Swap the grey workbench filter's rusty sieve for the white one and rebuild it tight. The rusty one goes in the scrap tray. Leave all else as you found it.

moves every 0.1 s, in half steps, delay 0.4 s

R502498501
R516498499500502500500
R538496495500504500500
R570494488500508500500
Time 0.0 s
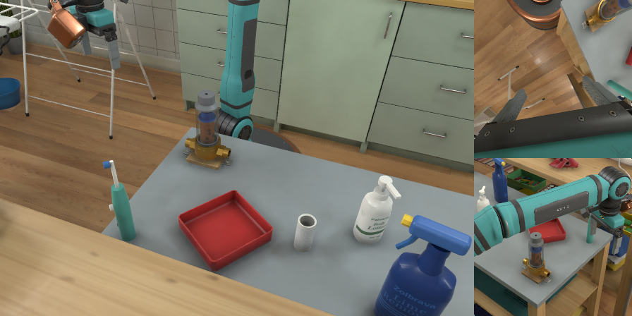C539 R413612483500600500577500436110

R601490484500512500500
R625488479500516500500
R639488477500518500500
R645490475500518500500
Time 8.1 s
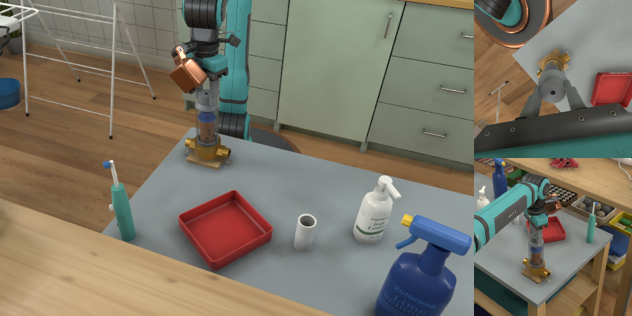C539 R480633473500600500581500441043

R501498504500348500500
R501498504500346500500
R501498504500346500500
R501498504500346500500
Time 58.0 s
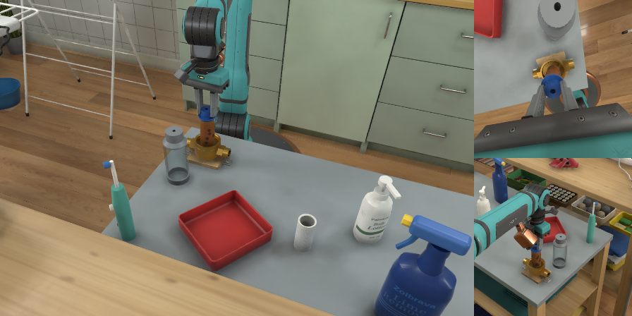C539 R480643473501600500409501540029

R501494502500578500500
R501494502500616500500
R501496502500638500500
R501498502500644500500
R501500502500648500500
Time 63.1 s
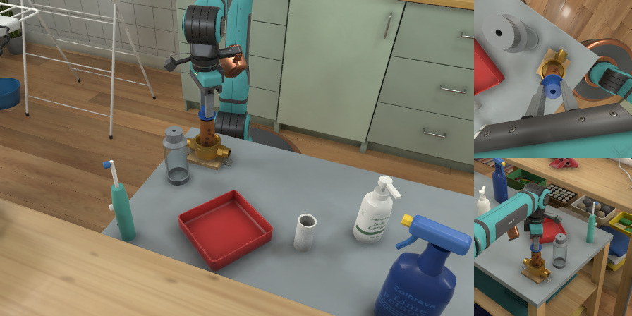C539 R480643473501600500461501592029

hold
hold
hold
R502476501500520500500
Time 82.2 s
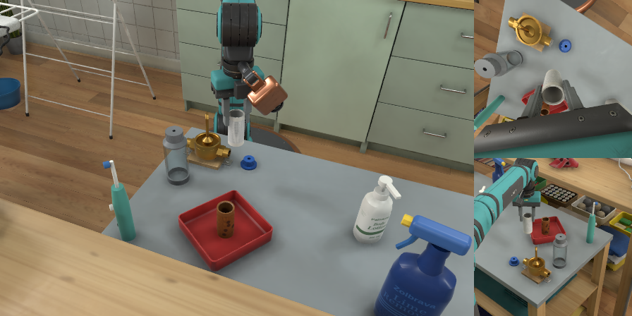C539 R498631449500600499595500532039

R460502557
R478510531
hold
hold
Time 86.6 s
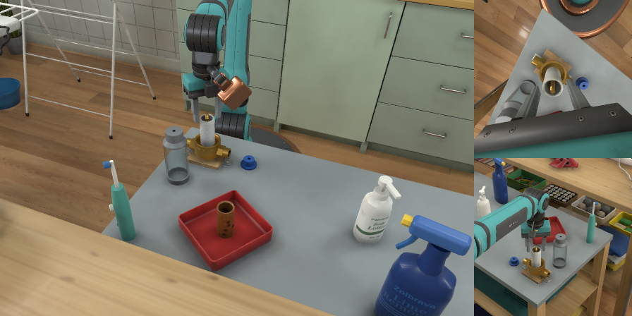C539 R480646473500600500590500544055

R616548471500486500500
R609568473499486498500
R590592479499486498500
R566604485499488498500
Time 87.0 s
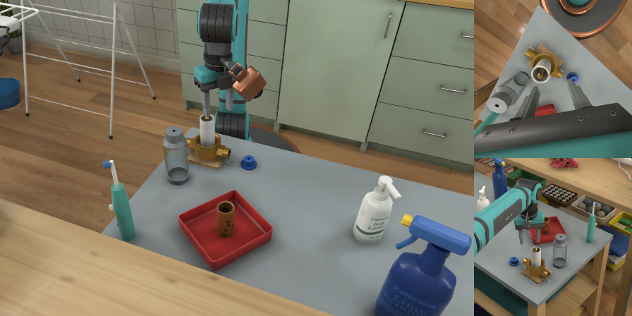C539 R490641470499600500587501550055

R540602493499490498500
R520588498499492498500
R508564500
R502540501
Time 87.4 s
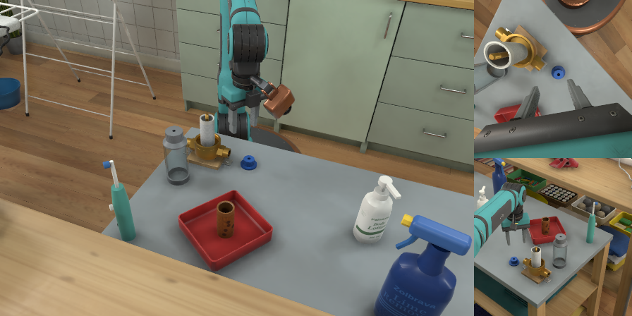C539 R504650466499600500583501556055

hold
R501508504
hold
R501500502
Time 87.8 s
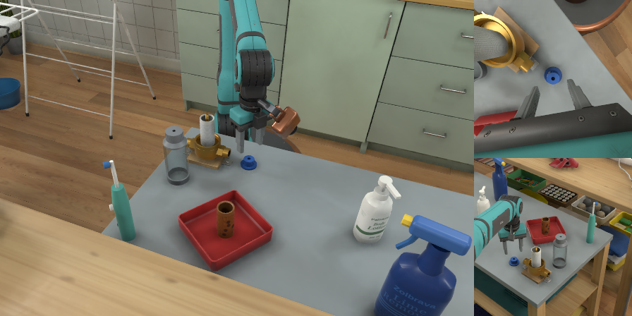C539 R509666465500600500580500560055

hold
hold
hold
R501516502
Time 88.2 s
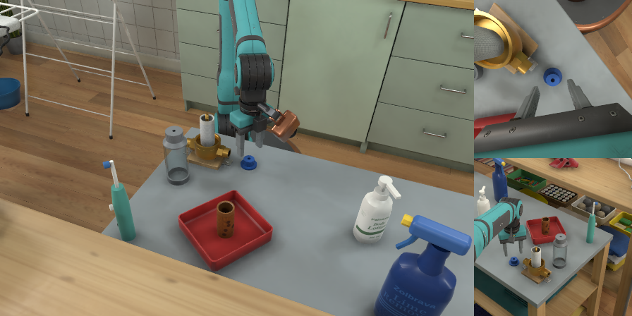C539 R509667465500600500580500560055

R501534502
R499550502
R499552502
R499546502
R501534502
R501520502
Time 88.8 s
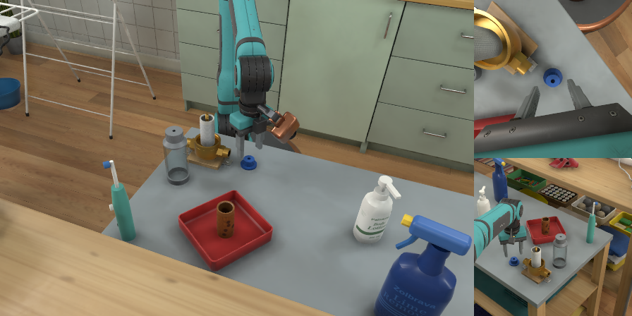C539 R509670465500600500580500560055

hold
hold
hold
R501498502500500500460
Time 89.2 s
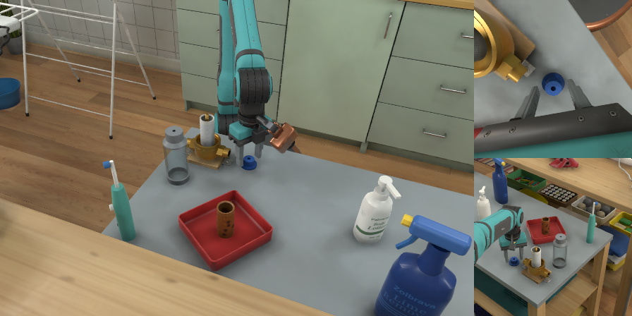C539 R509677465500600500580500560055

R501498502500500500460
R501498502500500500460
R501498502500500500490
R501498502500500500490
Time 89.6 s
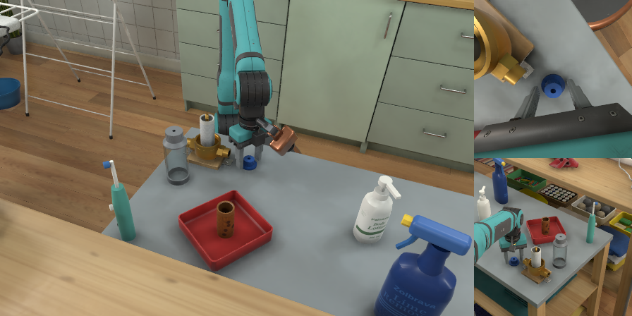C539 R509679465500600500580500560055

R501498502500500500490
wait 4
R501480502500480500500
R501456502500458500500
R501424502498426501500
R501400502498402501500
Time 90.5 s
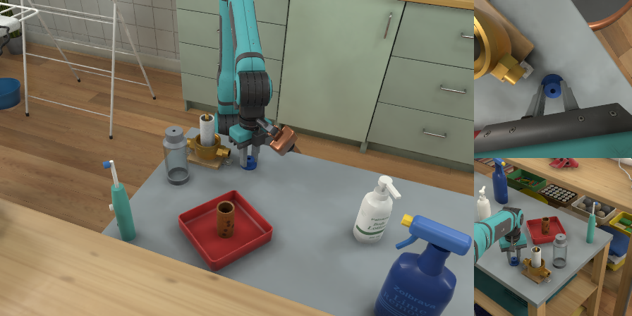C539 R509679465500600500580500560030

R501382502500384500500
R499374502500376500500
R491370505502374499500
R479374508500374500500
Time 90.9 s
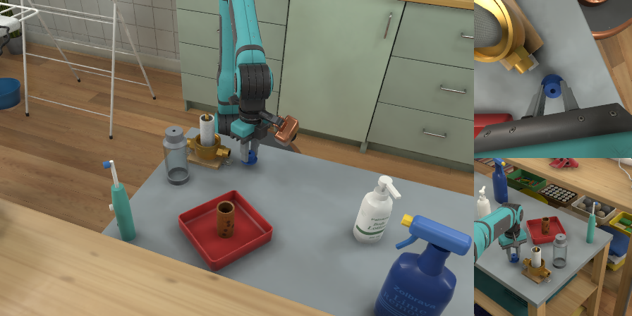C539 R509674465500600500568500573030

R456390515501372502500
R433412521501372502500
R410440528501376502500
R396464530501380502500
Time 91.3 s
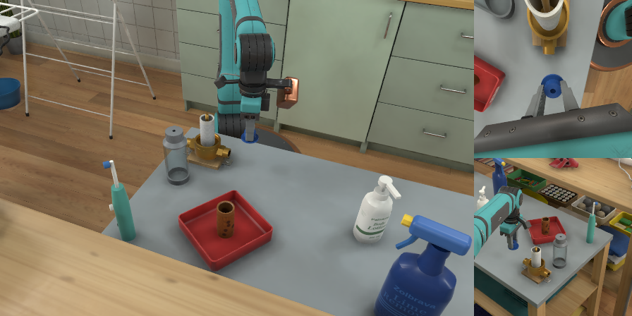C539 R509653465501600499502501600030

R394484530501396502500
R400494529501412502500
R418498526501442502500
R437500520501468502500
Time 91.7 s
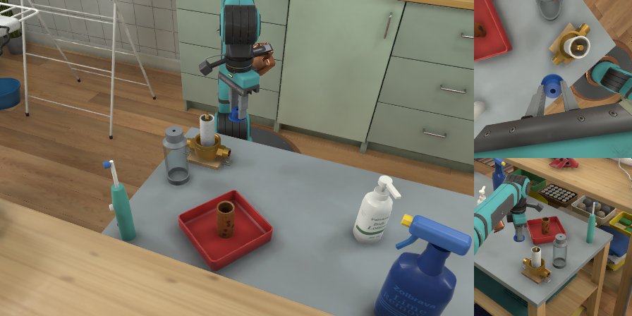C539 R500640467501600500444501583030

R460500513
hold
R493500504
hold
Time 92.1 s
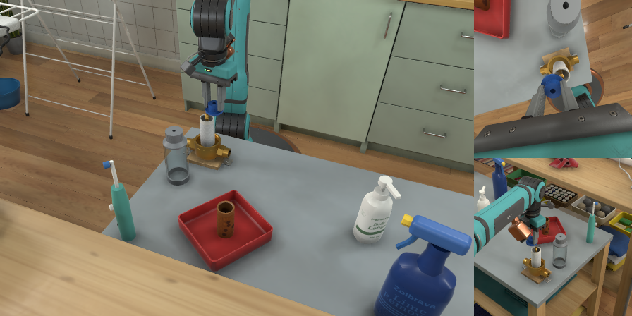C539 R484638472501600500410501543030

hold
hold
R501502502
R501506502
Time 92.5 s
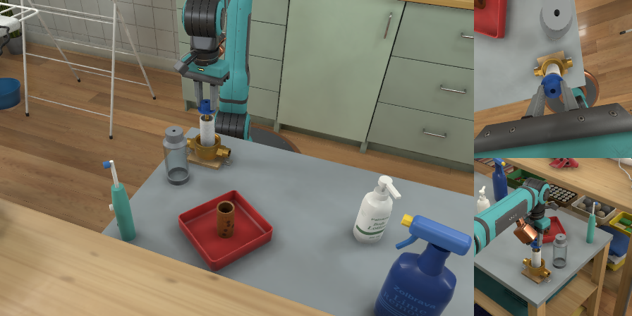C539 R480638473500600500408500540030

R501510502
R501512502
R501514502
R501514502
R502514501
R502514501
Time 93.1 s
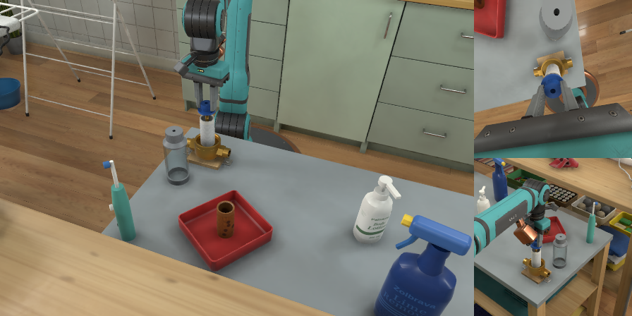C539 R480639473500600500409500540030

R502514501
R501514502
R501512502
R501498502
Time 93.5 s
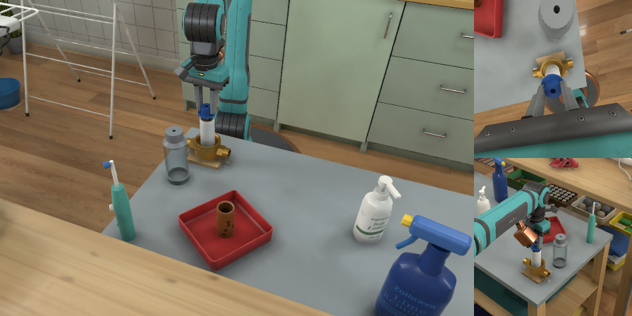C539 R480642473500600500409500540030

hold
hold
hold
hold
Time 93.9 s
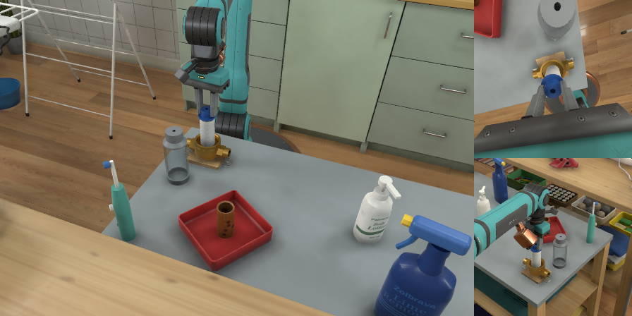C539 R480643473500600500409500540030

hold
R501498502500544500500
R501498502500590500500
R501498502500630500500
R501498502500644500500
R501498502500650500500
R501498502501652502500
R501498502501652502500
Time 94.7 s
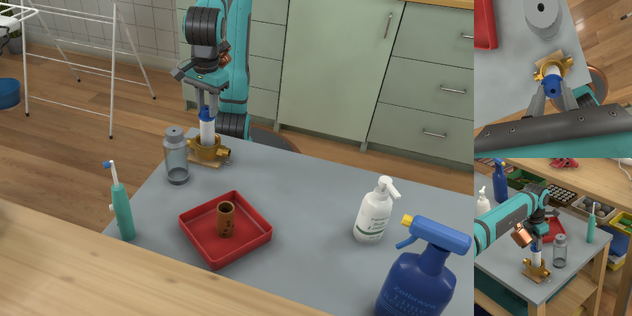C539 R480643473500600500422500563030

R501498502501652502500
R501498502501652502500
R501498502501652502500
R499498504501652502500
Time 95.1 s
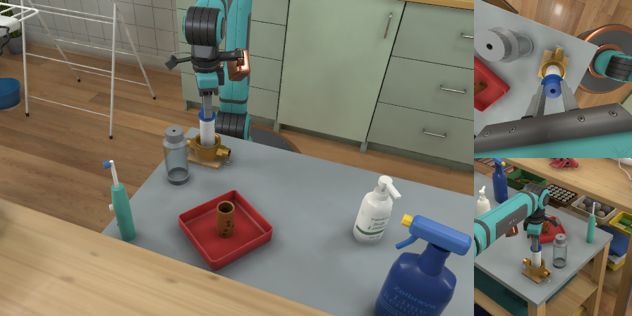C539 R480643473500600500492500600030

R501498504502654501500
R501498504502654501500
R501498504502654501500
R501498504502652499500
